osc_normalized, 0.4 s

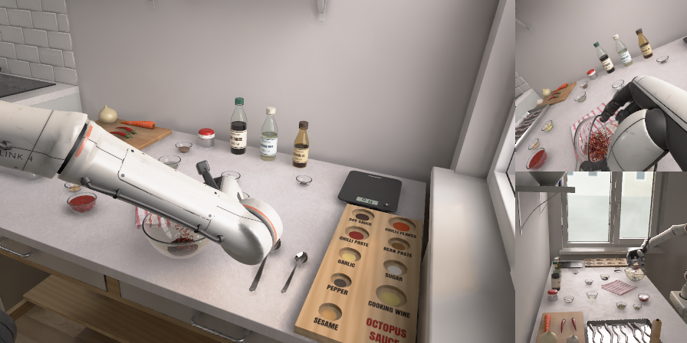R 492 -58 134, 1 90 -43, 100 -1 1, 51, tips 22 17 176, 22 115 178, 9 64 89, -15 61 79, -31 59 72. Base. Camera -87 -526 568, 81 40 -44, 46 -88 5

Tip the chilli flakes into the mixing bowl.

[-0.001, -0.008, 0.141, 0.443, 0.001, 0.004, 0.46, 0.000, 0.000, 0.000, 0.000, 0.000, 0.000, 0.000, 0.000, 0.000, 0.000, 0.000, 0.000, 0.000, 0.000, 0.000, 0.000, 0.000, 0.000]
